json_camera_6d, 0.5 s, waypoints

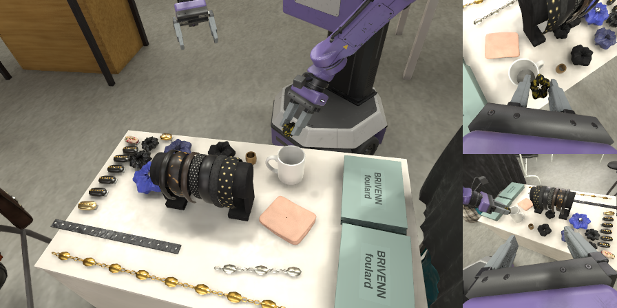R -100 -345 935, 24 96 -15, -97 23 -10, 94. L 169 -77 875, -39 83 40, -56 -56 61, 38. Camera 759, -12 -68 -73
{"right": {"position": [-0.100, -0.345, 0.935], "rotation": [0.062, -0.167, -0.984, -0.969, 0.228, -0.100], "gripper": 0.094}, "left": {"position": [0.169, -0.077, 0.875], "rotation": [-0.733, -0.016, -0.680, -0.558, -0.559, 0.614], "gripper": 0.038}}

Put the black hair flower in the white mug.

{"right": {"position": [-0.100, -0.345, 0.935], "rotation": [0.062, -0.166, -0.984, -0.969, 0.227, -0.100], "gripper": 0.094}, "left": {"position": [0.190, -0.076, 0.872], "rotation": [-0.714, -0.001, -0.700, -0.586, -0.547, 0.598], "gripper": 0.032}}
